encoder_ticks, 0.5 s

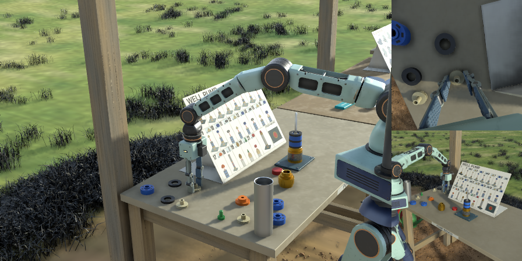R joints -37 74 -3 50 3 56 11, 573 389 823, 1 0 -100, 40 -91 0, 41. Torso joints 423. Base. Camera -872 1195 1656, 81 -46 -35, -51 -86 -4
1629,2887,2016,2612,2082,2690,2169,41,423,0,0,2048

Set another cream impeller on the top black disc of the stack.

1629,2791,2009,2726,2088,2671,2157,32,423,0,0,2048
